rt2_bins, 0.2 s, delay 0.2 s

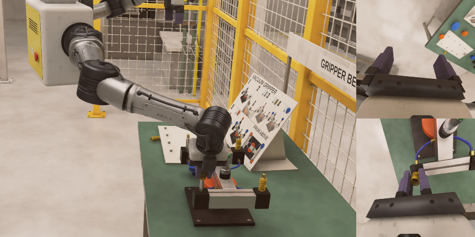R 194 -777 190, 14 40 -90, 94 -34 0, 18. L 596 245 429, 0 0 -100, 0 -100 0, 94. Camera -401 -1733 740, 44 83 -34, 89 -45 6

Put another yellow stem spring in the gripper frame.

0 128 128 126 128 128 128 255 128 128 128 128 128 128 0
